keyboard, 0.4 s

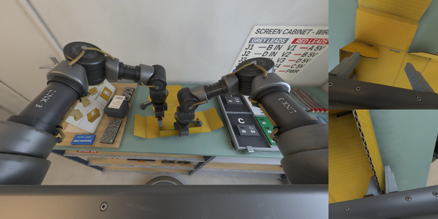R 97 619 299, 0 100 0, 12 0 -99, 9. L -29 557 376, 0 100 -1, -11 1 99, 100. Base. Head 0 52. Camera 645, 0 79 62, 100 0 0

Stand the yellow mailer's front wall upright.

R> f8 w1 x9
